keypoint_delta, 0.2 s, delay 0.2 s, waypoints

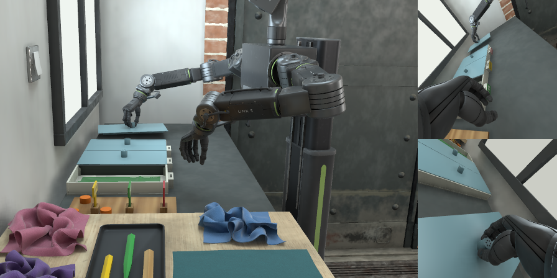R -325 444 1957, 0 100 -3, -69 -2 -73, 14, tips 13 26 104, 20 52 105, 5 53 105, -9 36 47, -18 35 43. L -17 389 1275, 7 100 5, 56 0 -83, 18, tips 13 -24 104, 17 -55 105, 4 -55 105, -11 -55 102, -23 -56 92. Base. Camera 501, 1 25 97, 100 -3 0

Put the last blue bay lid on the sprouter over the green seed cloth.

R507477455488501486506500508t502516495i498491497m500493497r500500500l500500500 L500500499498500504503500497t500500500i500499500m500500500r500501500l500500500 B500501500
